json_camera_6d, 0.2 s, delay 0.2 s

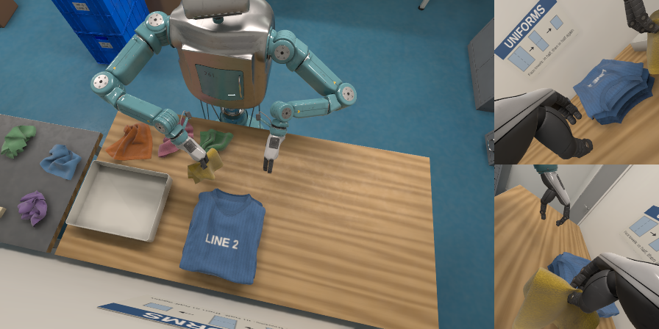R -180 -13 1063, 8 43 90, 72 60 -35, 3, tips 12 39 123, 20 56 125, 3 59 126. L 86 -5 1075, -3 54 84, 19 -82 53, 40, tips 15 -19 124, 21 -74 125, 4 -74 125. Base. Camera 1982, -1 -37 -93
{"right": {"position": [-0.180, -0.013, 1.063], "rotation": [0.692, -0.673, 0.262, 0.718, 0.603, -0.348], "gripper": 0.003, "thumb": [0.012, 0.039, 0.123], "index": [0.020, 0.056, 0.125], "middle": [0.003, 0.059, 0.126]}, "left": {"position": [0.086, -0.005, 1.075], "rotation": [-0.981, -0.178, 0.084, 0.195, -0.823, 0.534], "gripper": 0.040, "thumb": [0.015, -0.019, 0.124], "index": [0.021, -0.074, 0.125], "middle": [0.004, -0.074, 0.125]}, "base": [0.000, 0.000, 0.000]}

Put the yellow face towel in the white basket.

{"right": {"position": [-0.179, -0.012, 1.063], "rotation": [0.692, -0.673, 0.262, 0.718, 0.604, -0.347], "gripper": 0.000, "thumb": [0.020, 0.078, 0.101], "index": [0.020, 0.029, 0.111], "middle": [0.005, 0.043, 0.118]}, "left": {"position": [0.086, -0.005, 1.075], "rotation": [-0.981, -0.178, 0.083, 0.194, -0.823, 0.534], "gripper": 0.040, "thumb": [0.015, -0.020, 0.124], "index": [0.021, -0.074, 0.125], "middle": [0.004, -0.074, 0.125]}, "base": [0.026, -0.102, 0.001]}
